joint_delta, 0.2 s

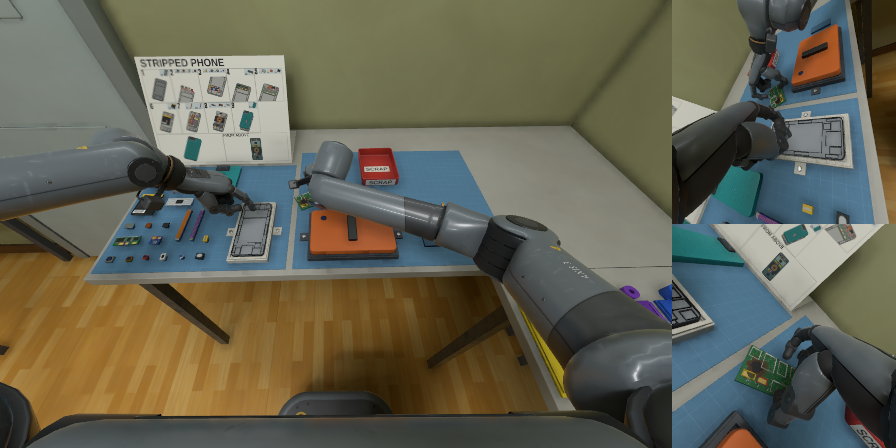R joints 57 25 -66 83 32 -63 56, 651 51 811, 1 0 -100, 95 30 1, 29, tips 17 15 108, 27 78 109, 6 44 75, -13 40 67. L joints 66 95 -76 124 101 -40 -15, 512 255 887, -4 5 -100, -60 80 6, 0, tips 35 -77 95, 30 -110 121, 6 -40 65, -13 -38 59. Torso joints 590. Base. Head 0 52. Camera 126 0 1338, 62 0 -78, -1 -100 0

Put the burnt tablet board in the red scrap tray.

R498497500496501499503501t500500501i500500500m500500500r500500499 Lt500500500i500500500m500500501r500500500 B500500500 E500499
